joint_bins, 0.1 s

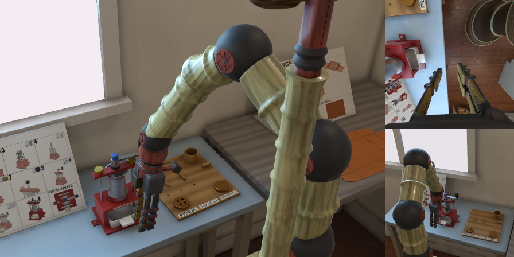R joints -2 2 45 100 18 31 -91, 503 64 152, 4 16 -99, -98 20 -1, 42. Torso joints 272. Camera -304 641 1118, 61 -57 -55, -67 -74 3

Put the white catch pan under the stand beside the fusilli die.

128 128 128 128 128 128 128 81 128
